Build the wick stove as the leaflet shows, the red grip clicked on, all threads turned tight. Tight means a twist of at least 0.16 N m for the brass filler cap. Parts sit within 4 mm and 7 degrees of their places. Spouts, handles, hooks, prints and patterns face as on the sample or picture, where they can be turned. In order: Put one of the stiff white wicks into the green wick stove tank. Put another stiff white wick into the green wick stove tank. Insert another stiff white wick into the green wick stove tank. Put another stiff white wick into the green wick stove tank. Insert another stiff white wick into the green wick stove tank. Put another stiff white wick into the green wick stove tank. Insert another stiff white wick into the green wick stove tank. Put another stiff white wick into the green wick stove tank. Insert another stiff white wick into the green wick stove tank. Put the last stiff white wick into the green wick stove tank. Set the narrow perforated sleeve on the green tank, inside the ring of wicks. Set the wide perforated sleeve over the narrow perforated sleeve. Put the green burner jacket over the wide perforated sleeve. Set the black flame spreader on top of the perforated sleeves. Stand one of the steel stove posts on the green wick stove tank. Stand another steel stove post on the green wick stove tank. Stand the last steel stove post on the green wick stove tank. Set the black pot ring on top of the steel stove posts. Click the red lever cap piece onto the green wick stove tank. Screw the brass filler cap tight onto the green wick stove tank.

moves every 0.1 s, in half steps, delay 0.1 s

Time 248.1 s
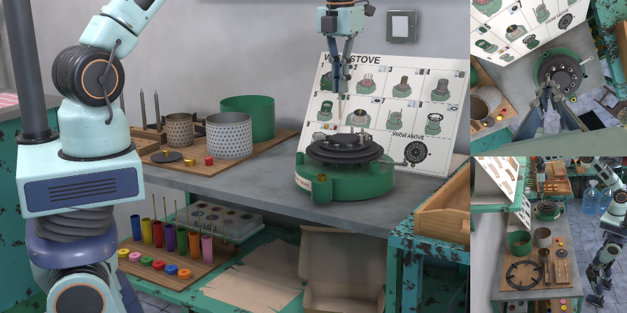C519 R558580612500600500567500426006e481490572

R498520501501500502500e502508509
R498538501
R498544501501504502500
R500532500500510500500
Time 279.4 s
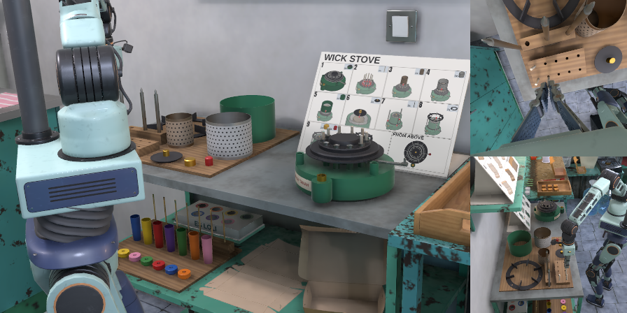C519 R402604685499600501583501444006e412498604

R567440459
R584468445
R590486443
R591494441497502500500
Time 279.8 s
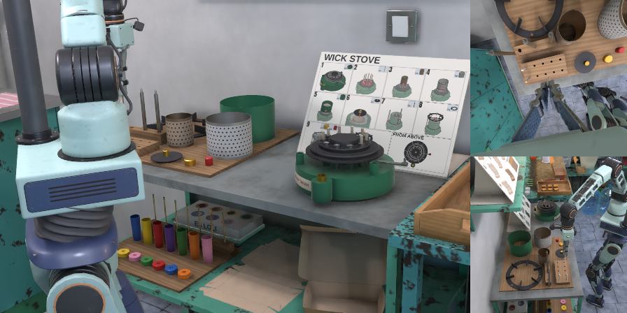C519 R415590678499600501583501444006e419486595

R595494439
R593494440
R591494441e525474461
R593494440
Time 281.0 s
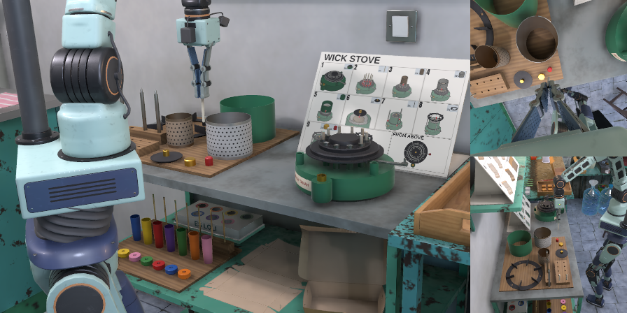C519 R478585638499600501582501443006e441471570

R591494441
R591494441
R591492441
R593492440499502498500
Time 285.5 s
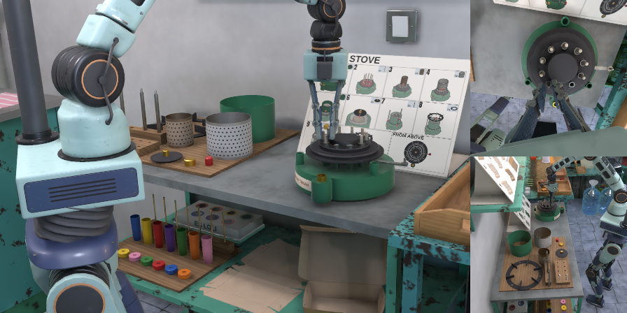C519 R547601594499600500598501479017e476485569

R451430535
R428462551
R415492561
R410510567
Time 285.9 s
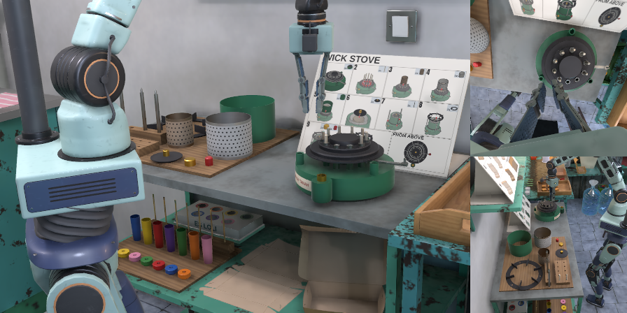C519 R538588601500600500598500479017e467478567

R412512566
R410514567
R412514563
R411512565e462496520
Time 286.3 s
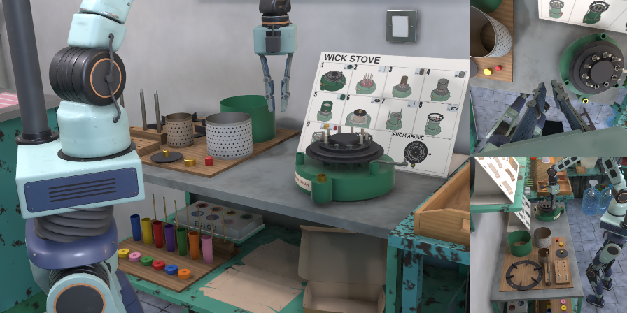C519 R516590617500600500598500479017e456475570

R411512565
R410512567
R412514566
R411514565
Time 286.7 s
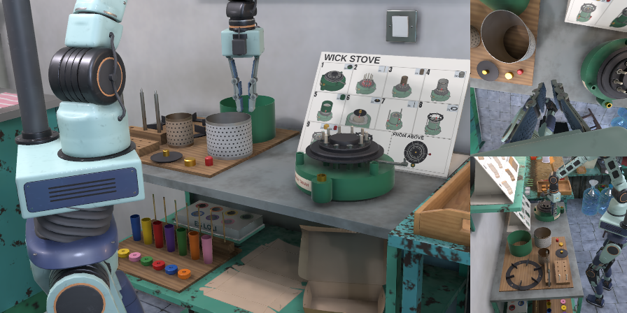C519 R499593630500600500598500479017e450474574

R412512563
R412510566
R413512568
R412512566
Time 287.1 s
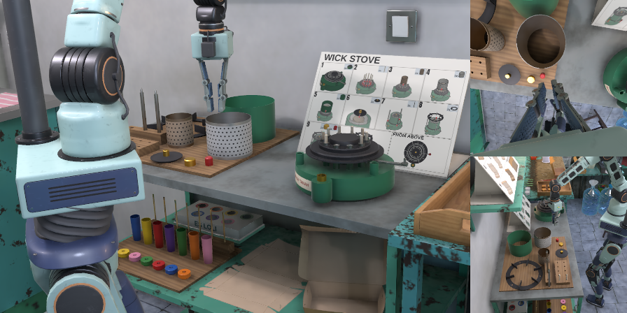C519 R477596645500600499598500479017e442477581

R414512565
R414512565e463522537
R410512567
R408512567
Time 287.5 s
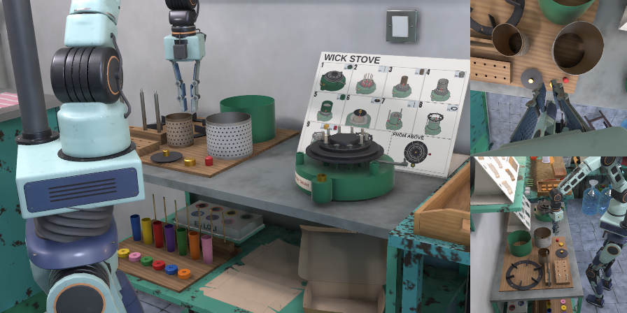C519 R460598657499600499598500479017e437480587

R414512565
R414512565
R412512566
R409512566
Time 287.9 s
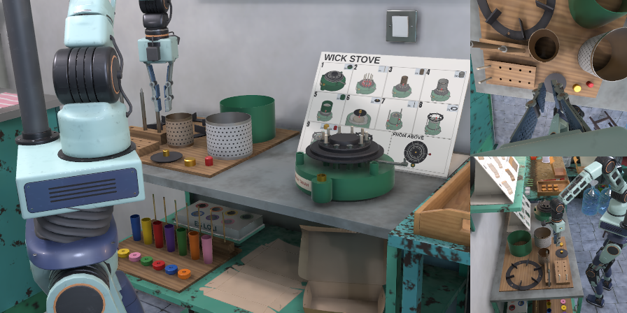C519 R441601672499600499598501479017e430487596

R412512566502500499500
R410512567
R411512565
R418512561
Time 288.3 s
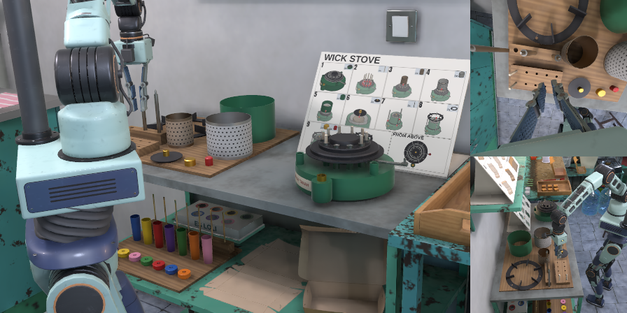C519 R421603686500600499598500479017e421497605

R421510559
R437508546
R452506536
R474504521
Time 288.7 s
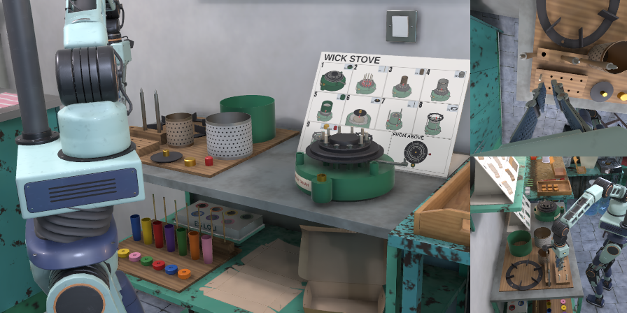C519 R404606697500600499598500479017e414511613

hold
hold
hold
hold
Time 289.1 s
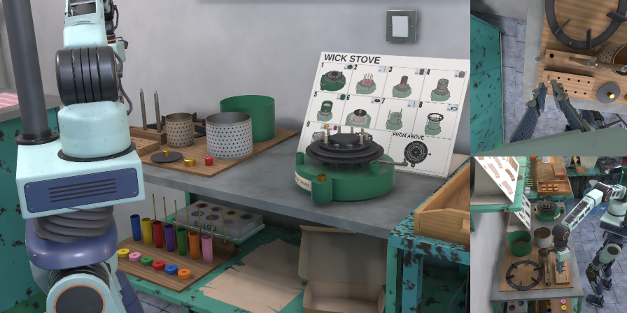C519 R401606700500600500598500479017e413515615

hold
R500522500
R500542500500498500500
R500550500
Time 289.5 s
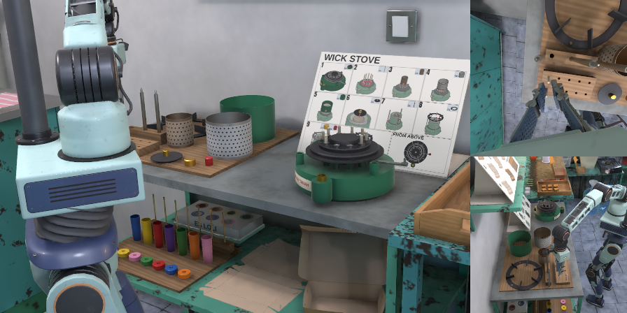C519 R401611700499600499598500479017e413517616

R500540500
R500522500
hold
hold
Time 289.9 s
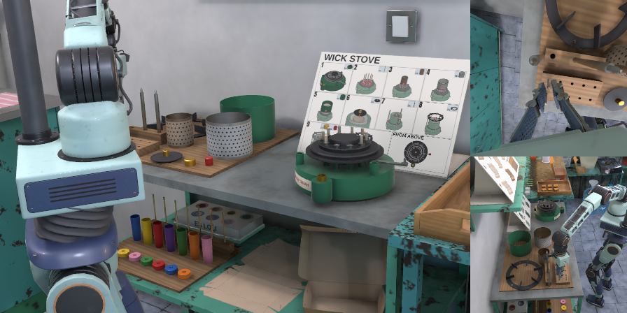C519 R401616700499600500598500479017e413519617

R500500500500500500483
hold
hold
hold
hold
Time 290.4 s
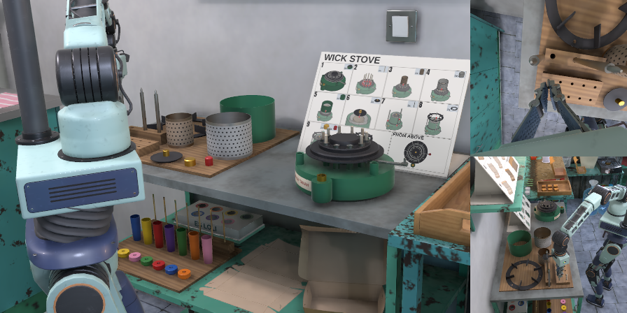C519 R401616700499600499598500479006e413519617

hold
R500494500
R500468500
R502436499
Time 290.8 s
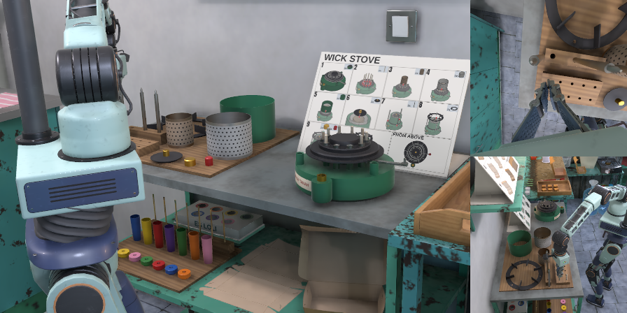C519 R401616700499600499598500479005e413519617

R506408495
R516398487
R542416469e514432463
R568442450
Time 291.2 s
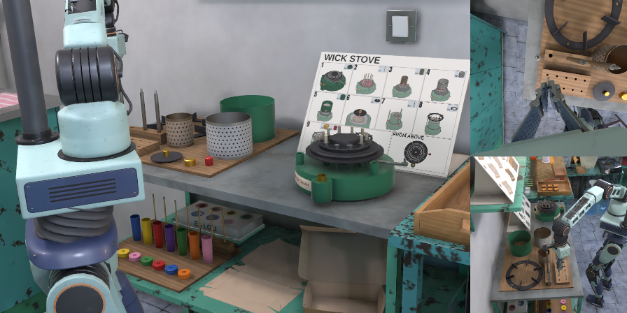C519 R403598699499600500598501480005e414510613

R582468439498502501500
R588486434
R591494431
R591494431
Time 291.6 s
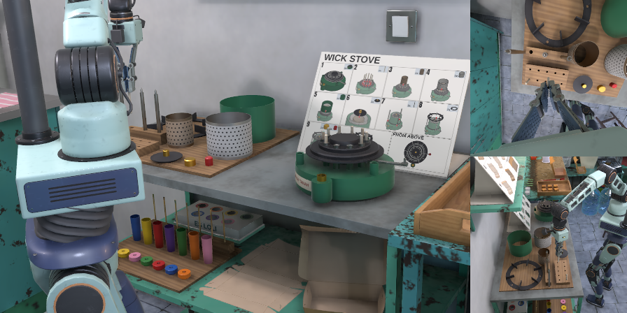C519 R421590685499600500598501479005e423490599

R591494431
R590494433
R587494432
R591494431
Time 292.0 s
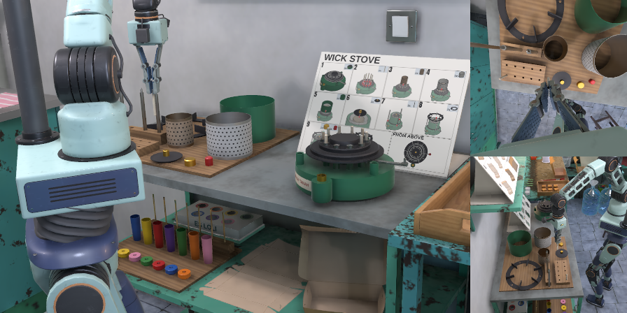C519 R439588672499600500598501479005e429483591

R590494433500502500500
R588494434
R591492431e519480464
R588492431
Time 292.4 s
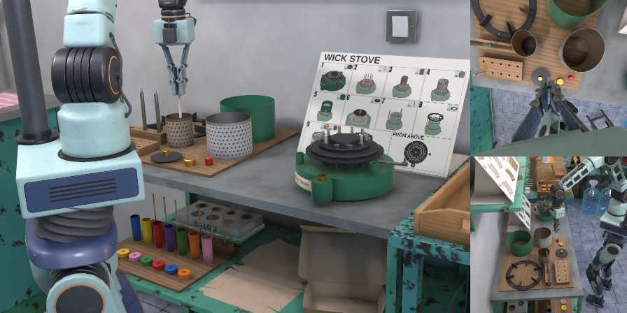C519 R461587656499600501598501478005e437475580

R588494431
R588494434
R589494435
R590494433
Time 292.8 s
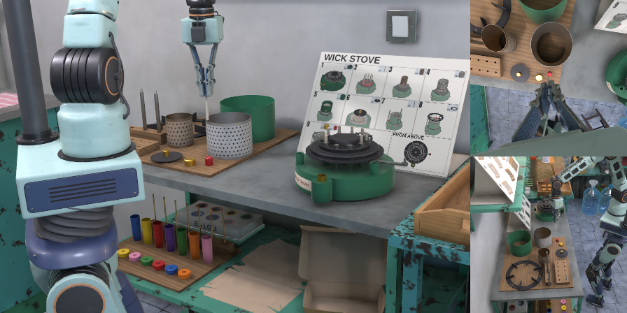C519 R478585643499600501598501479005e441473574

R590494433
R590494433
R590494433499502498500
R590492433
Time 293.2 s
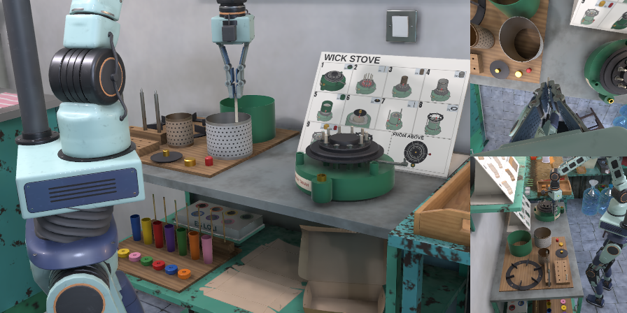C519 R498584629499600500598501479005e447472569

R591492431
R590494433
R589494435
R592494433
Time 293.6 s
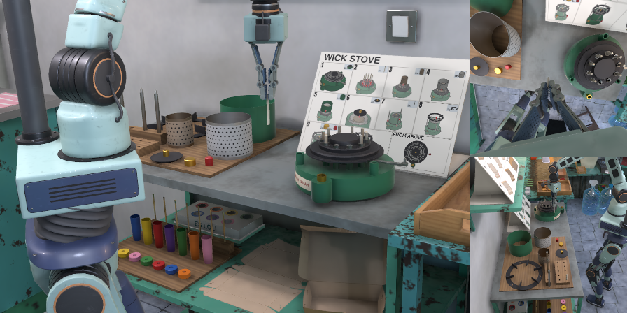C519 R517583614499600500597501478005e454473567

R588494434
R590492433e541516500
R583494438
R578494444
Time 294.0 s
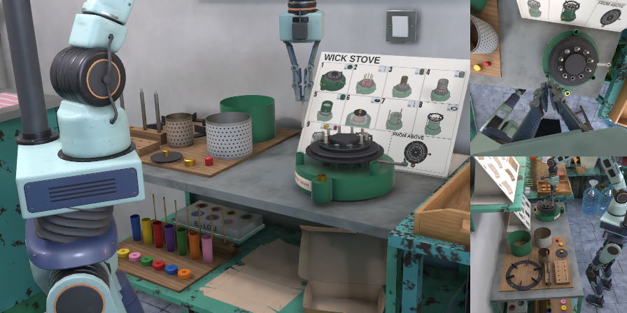C519 R540581598499600500597501478005e466477566

R565494453
R548496464
R525498480
R508500494
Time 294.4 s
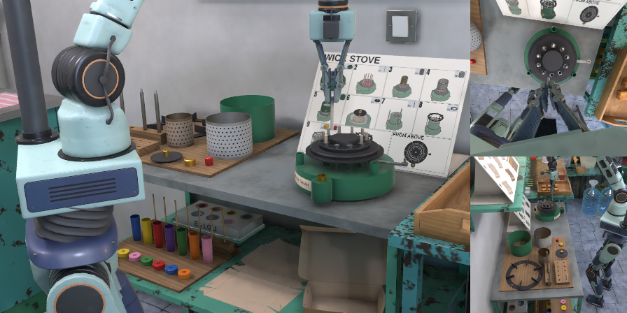C519 R552580589499600500597501478005e472480565

hold
hold
R500520500499502498500
R500538500
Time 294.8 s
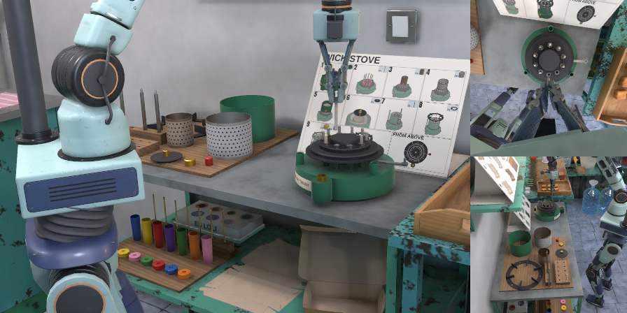C519 R553580588500600500597500478005e473480565

R500542503500498500500
R500532500500490500500
R500522500500480500500
R500516500500472500500
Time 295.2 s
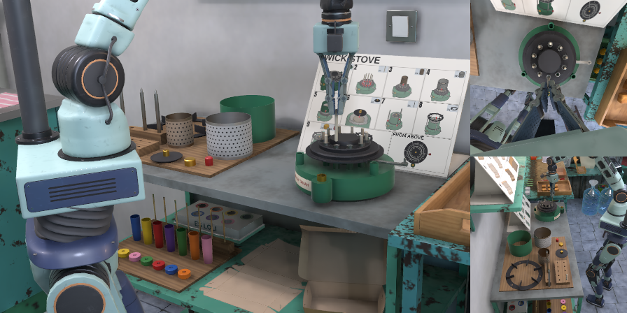C519 R553588589500600499598500482005e475482566

R500512500500466500500
R500510500500464500500
R500512500500466500500
R499518498500470500500
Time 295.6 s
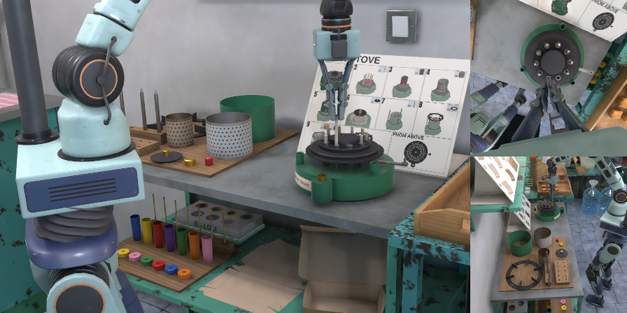C519 R553591589500600500600500504005e476482565

R499528498500480500500
R500534500
R500540500
R500540500
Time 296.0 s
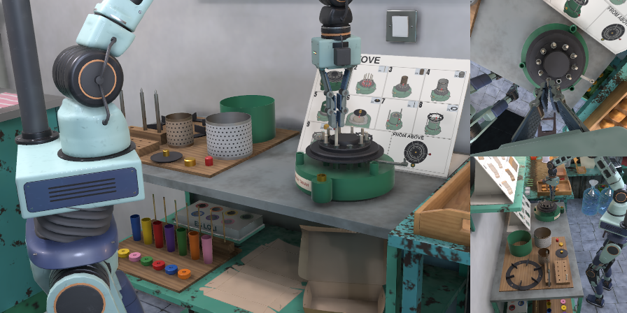C519 R553595589500600500598500519005e478483564

R500534500
R500526500
R500520500
R500516500
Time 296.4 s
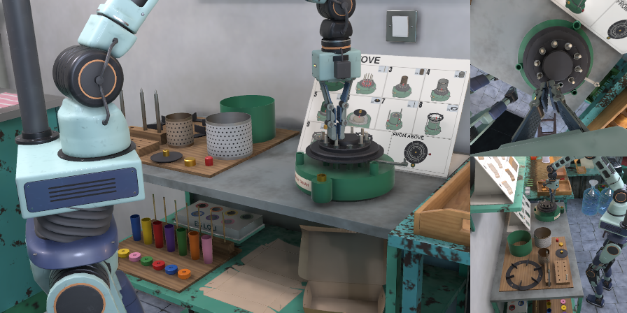C519 R552602589500600500598500519005e480486565

hold
hold
R500504500498500501511
R500502500
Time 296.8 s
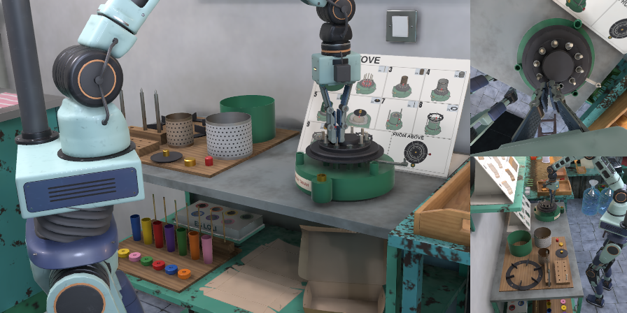C519 R552604589500600500598500519005e481486565

hold
R502492499
R500466500
R495440504e473478496
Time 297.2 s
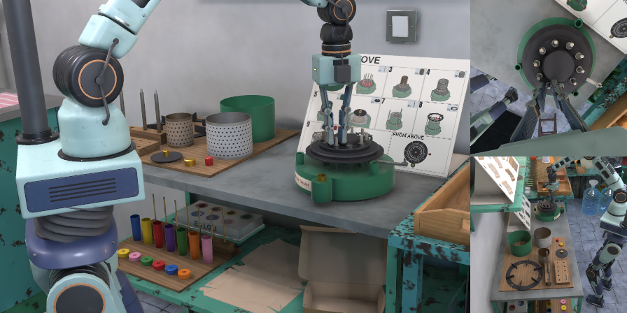C519 R552603589500600499598501519017e480485565

R474428516e458470496
R451430532e447464494
R430458547e444466501
R418490554e448474506
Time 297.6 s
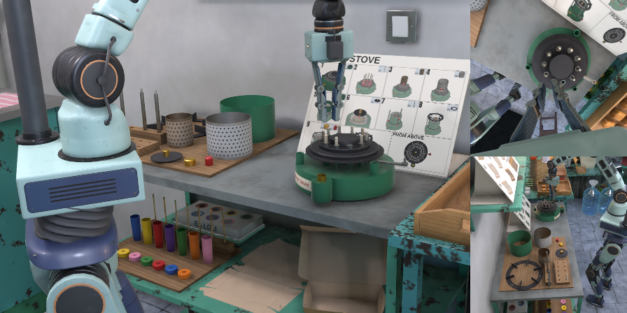C519 R547589592500600499598500519017e472480564

R410510560e451480509
R410512560
R410512560501500502500
R410512560
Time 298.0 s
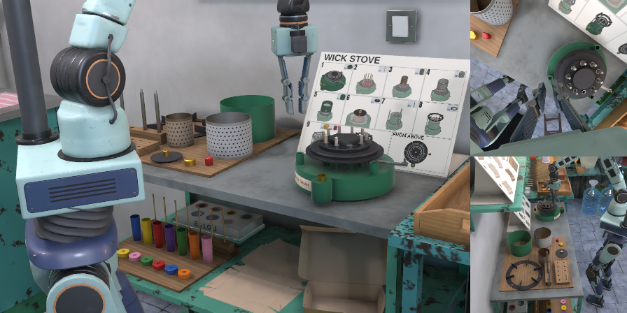C519 R529589604500600499598500518017e462475566

R411512559
R411512559
R410512560
R410512560
